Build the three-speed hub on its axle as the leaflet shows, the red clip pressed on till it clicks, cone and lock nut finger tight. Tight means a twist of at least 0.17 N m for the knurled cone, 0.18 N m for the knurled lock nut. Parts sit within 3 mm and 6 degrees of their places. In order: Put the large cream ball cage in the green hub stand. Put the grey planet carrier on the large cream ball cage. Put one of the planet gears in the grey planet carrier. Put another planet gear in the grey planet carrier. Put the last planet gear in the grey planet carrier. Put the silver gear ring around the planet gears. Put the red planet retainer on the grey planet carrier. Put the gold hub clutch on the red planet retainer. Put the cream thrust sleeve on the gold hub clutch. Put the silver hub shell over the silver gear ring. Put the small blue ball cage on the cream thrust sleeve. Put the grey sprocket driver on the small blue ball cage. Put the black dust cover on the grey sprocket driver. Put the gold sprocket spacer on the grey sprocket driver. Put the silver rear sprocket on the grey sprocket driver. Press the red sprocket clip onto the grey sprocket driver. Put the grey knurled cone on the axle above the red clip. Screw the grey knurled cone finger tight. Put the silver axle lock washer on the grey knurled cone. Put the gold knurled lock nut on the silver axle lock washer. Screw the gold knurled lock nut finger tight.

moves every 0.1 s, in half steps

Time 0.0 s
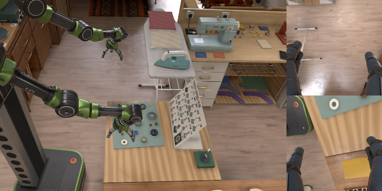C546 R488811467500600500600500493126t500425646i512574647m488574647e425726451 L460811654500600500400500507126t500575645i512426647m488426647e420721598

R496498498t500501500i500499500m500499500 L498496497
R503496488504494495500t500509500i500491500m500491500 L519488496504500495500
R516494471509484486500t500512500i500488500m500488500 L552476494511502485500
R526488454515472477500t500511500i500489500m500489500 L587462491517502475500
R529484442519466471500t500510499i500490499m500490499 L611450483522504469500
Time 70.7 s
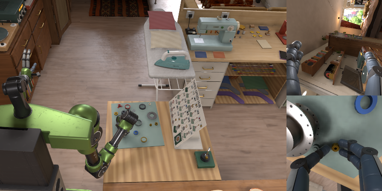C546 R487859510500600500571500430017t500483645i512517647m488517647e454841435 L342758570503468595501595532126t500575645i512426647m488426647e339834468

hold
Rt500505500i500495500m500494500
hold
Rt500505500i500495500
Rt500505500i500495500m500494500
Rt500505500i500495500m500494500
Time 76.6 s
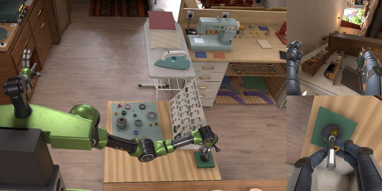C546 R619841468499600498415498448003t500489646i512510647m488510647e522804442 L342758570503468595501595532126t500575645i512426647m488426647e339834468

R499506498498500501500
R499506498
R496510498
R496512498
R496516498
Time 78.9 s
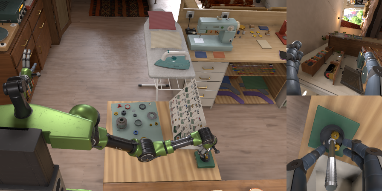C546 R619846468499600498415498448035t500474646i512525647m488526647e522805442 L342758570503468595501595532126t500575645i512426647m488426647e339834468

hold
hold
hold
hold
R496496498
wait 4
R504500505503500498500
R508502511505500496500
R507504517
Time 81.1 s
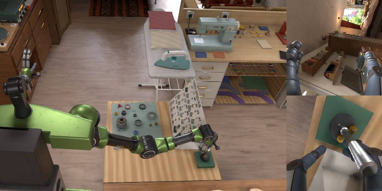C546 R622847475500600500414500449035t500474646i512526647m488525646e524801446 L342758570503468595501595532126t500575645i512426647m488426647e339834468

R519496506
hold
hold
hold
hold
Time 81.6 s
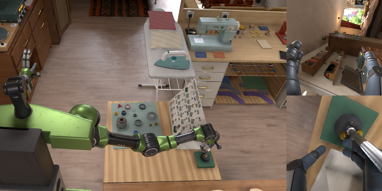C546 R625846476500600500414500449034t500474646i512525646m488525646e526797446 L342758570503468595501595532126t500575645i512426647m488426647e339834468

Ri500499500
hold
hold
R498478501
R498456501
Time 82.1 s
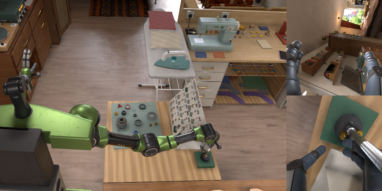C546 R625846476500600500414500449034t500474646i512525646m488525646e526797446 L342758571503468595501595532126t500575645i512426647m488426647e339834468

R503424500
R504402499
R506382495i500501500
R500376490t500505499i500497500m500496500
R480390480500494500500t500506499i500496500
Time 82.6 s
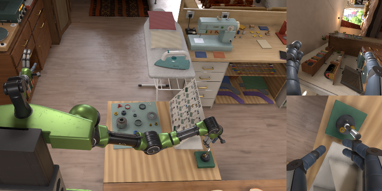C546 R626829476500600500414500449033t500474646i512524646m488524646e529792447 L342758571503468595501595532126t500575645i512426647m488426647e339834468

R453416470500486500500m500496500
R418450459501476502500t500504500i500496500m500496500
R387476451501468502500t500504500i500496500m500496500
R365494450501464502500i500496500
R351506455498462501500t500505498i500496499m500496499
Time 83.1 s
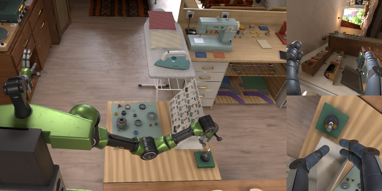C546 R612819469501600500422501437019t500482645i512518646m488518646e523803442 L342758570503468595501595532126t500575645i512426647m488426647e339834468

R345514464498462501500t500501500i500498500m500499500
R342518477500462503500t500505499i500496499m500496499
R342522491500462503500t500498501i500501500m500501500
R342526504500462503500t500504499i500497499m500496499
R345528522500462503500t500497501i500502501m500501501
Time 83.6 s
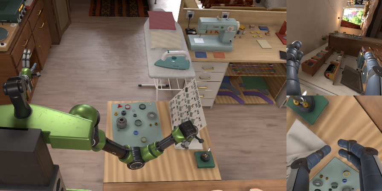C546 R586821465501600500438501422014t500485644i512515646m488516646e507821438 L342758570503468595501595532126t500575645i512426647m488426647e339834468

R350532538500460503500i500501501m500501501
R358534557500460503500
R367536572500460503500
R377536590500462503500
R388538601500462503500
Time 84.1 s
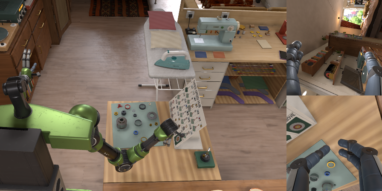C546 R557828476501600499461500408017t500483645i512516646m488516647e490831440 L342758571503468595501595532126t500575645i512426647m488426647e339834468

R402538614501462502500
R416540623501462502500
R430542631501462502500
R441542637501462502500
R454546640501462502500
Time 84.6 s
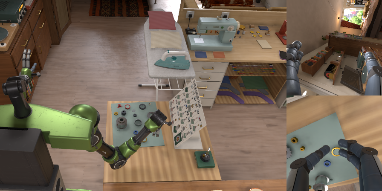C546 R541836499500600499485499401017t500482645i512516646m488516647e481834447 L342758571503468595501595532126t500575645i512426647m488426647e339834468

R462548642503462500500
R474554640503464500500
R484560633503464500500
R490566609502468499500
R496568580502472499500
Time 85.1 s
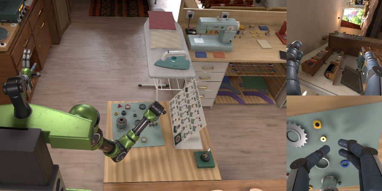C546 R536847525499600499510499400017t500482645i512516646m488516647e482831457 L342758571503468595501595532126t500575645i512426647m488426647e339834468

R499552546
hold
hold
hold
hold
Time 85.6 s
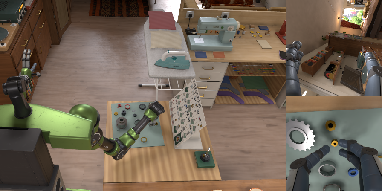C546 R536854531500600499517500401017t500482645i512516646m488516647e482830458 L342758570503468595501595532126t500575645i512426647m488426647e339834468

hold
R500502500
R500506500
R500512500
R498518501
R497522500
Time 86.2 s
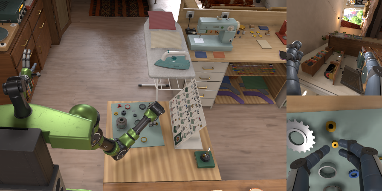C546 R537855531500600500517500401017t500482645i512516646m488516647e481830458 L342758571503468595501595532126t500575645i512426647m488426647e339834468

R497522500
R499518498
hold
R499506498
hold
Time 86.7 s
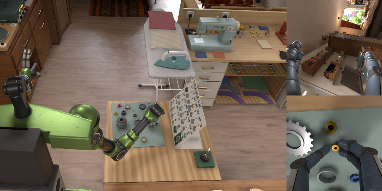C546 R536859531500600500517500401017t500482645i512516646m488516647e480831457 L342758571503468595501595532126t500575645i512426647m488426647e339834468

R499500498
Rt500503500i500496500m500496500
Rt500504500i500495500m500495500
Rt500504500m500495500
Rt500504500i500495500m500495500
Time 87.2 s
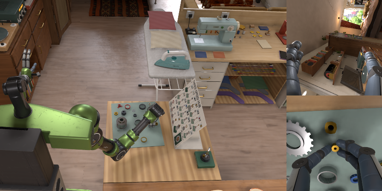C546 R536859531500600500517500401009t500486645i512512647m488512647e480831457 L342758570503468595501595532126t500575645i512426647m488426647e339834468

Rt500504500i500495500m500495500
Rt500504500i500495500m500495500
Rt500499500i500500499m500497500
Rt500503499i500497499m500498499
Rt500505498i500496498m500497498
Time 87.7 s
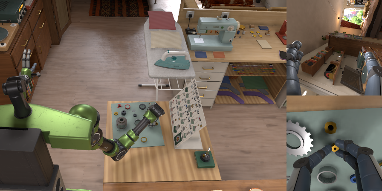C546 R536859531500600500517500401005t500487646i512510647m488508647e480831457 L342758570503468595501595532126t500575645i512426647m488426647e339834468

hold
hold
R499488498
R499478498
R500460493502502499500
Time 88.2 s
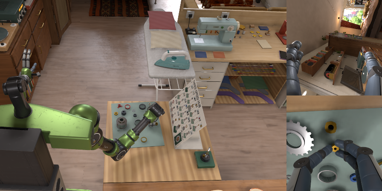C546 R536858531500600500517500401004t500488645i512509647m488509646e481831458 L342758571503468595501595532126t500575645i512426647m488426647e339834468

R499448486502504499500
R504438465500508500500
R509432441500512500500
R519430411500516500500
R527432388500518500500
